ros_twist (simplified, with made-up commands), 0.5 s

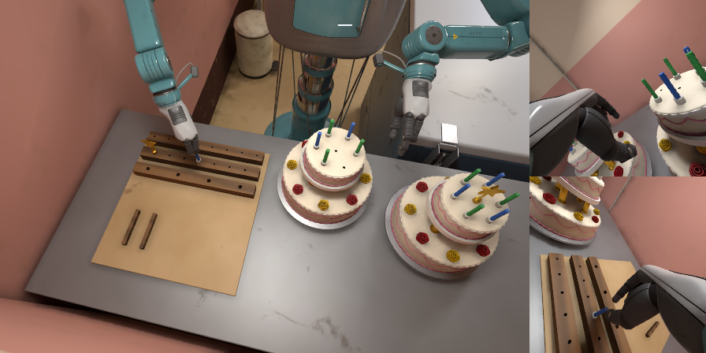R 542 -288 123, 0 0 -100, 81 59 0, 7, tips 15 31 124, 16 62 125, 6 44 74. L 494 209 234, 47 -3 -88, -88 -14 -46, 38, tips 15 -11 124, 15 -83 126, 6 -44 74. Base. Camera 948 3 842, -44 -10 -89, -22 98 0

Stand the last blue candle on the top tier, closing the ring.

right_twist: {linear: {x: 0.000, y: -0.001, z: -0.075}, angular: {x: 0.00, y: 0.00, z: -0.02}}
right_gripper: {position: 0.007}
right_thumb: {thumb_x: 0.000, thumb_y: 0.000, thumb_z: 0.000}
right_index: {index_x: 0.000, index_y: 0.000, index_z: 0.000}
right_middle: {middle_x: 0.000, middle_y: 0.000, middle_z: 0.000}
left_twist: {linear: {x: 0.000, y: 0.000, z: 0.000}, angular: {x: 0.00, y: 0.00, z: 0.00}}
left_gripper: {position: 0.038}
left_thumb: {thumb_x: 0.000, thumb_y: 0.000, thumb_z: 0.000}
left_index: {index_x: 0.000, index_y: 0.000, index_z: 0.000}
left_middle: {middle_x: 0.000, middle_y: 0.000, middle_z: 0.000}
cmd_vel: {linear: {x: 0.000, y: 0.000}, angular: {z: 0.000}}
